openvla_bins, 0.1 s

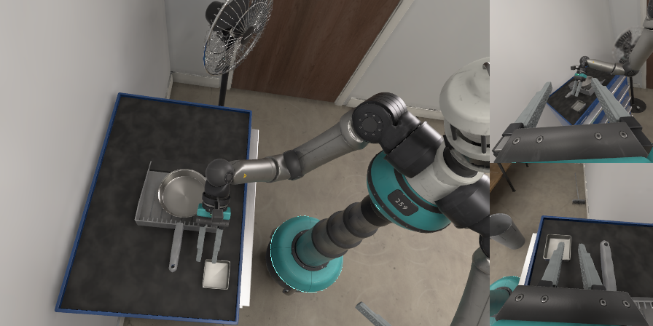R -98 243 849, -17 96 23, -98 -15 -9, 28. L 200 302 605, -73 -63 27, 62 -44 66, 80. Camera 958, 14 -43 -89

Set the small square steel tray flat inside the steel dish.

127 129 128 128 128 127 89 128 128 128 128 128 128 255
